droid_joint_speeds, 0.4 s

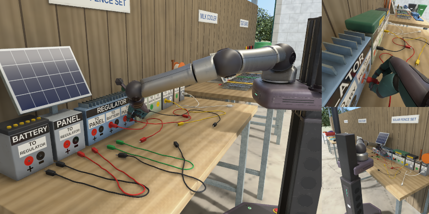R joints -48 90 -67 52 24 67 141, 701 100 58, 49 -21 -84, -37 -93 1, 3, tips 16 34 124, 16 58 125, 7 45 63, -10 43 56, -22 42 51. Torso joints 741. Base. Camera 357 1156 425, 18 -94 -27, -98 -19 0

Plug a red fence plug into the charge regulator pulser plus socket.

[0.09, 0.02, 0.00, -0.13, -0.01, 0.04, 0.00, 1.00, 0.000, 0.016, -0.006, 0.003, -0.018, -0.008, 0.000, 0.000, 0.000, 0.000, 0.000, 0.000, 0.000, 0.000, 0.000, 0.000, 0.000, 0.000, 0.000]
